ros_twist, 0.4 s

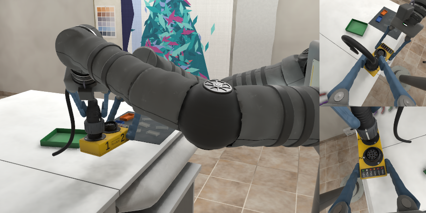R 647 -34 123, 21 57 -79, 92 -38 -3, 74. L 688 50 218, 17 -63 -76, -98 -21 -5, 37. Camera 379 835 487, 15 -94 -30, -99 -16 -1

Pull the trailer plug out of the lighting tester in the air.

right_twist: {linear: {x: 0.000, y: -0.001, z: -0.001}, angular: {x: -0.02, y: -0.03, z: 0.00}}
right_gripper: {position: 0.065}
left_twist: {linear: {x: 0.004, y: 0.001, z: 0.003}, angular: {x: 0.00, y: 0.05, z: 0.01}}
left_gripper: {position: 0.029}
